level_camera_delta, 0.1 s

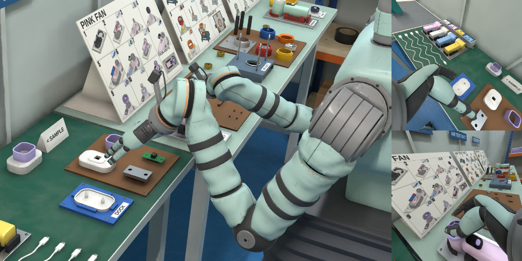R 20 793 1565, -78 61 13, 18 2 98, 19, tips 12 17 105, 13 62 106, 5 36 62. L -75 722 1179, -26 65 71, 65 -43 63, 81, tips 13 10 103, 18 -89 104, 3 -90 105. Base. Camera 897, 5 50 87, 100 -10 0

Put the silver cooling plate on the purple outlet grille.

R500500500500500500523t500481501i500521500m500500500 L500500500500500500500 B500500500
